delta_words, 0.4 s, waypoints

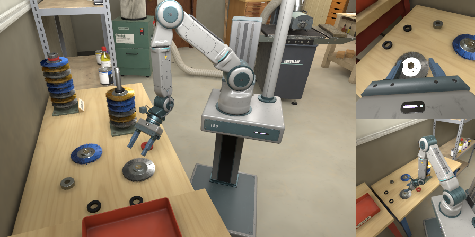R -161 641 807, -48 64 -60, -78 0 62, 70. Base. Camera 730, 1 52 85, 100 -1 0

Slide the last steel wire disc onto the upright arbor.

R right 4 down 30 near 30 ccw 1 B500500500
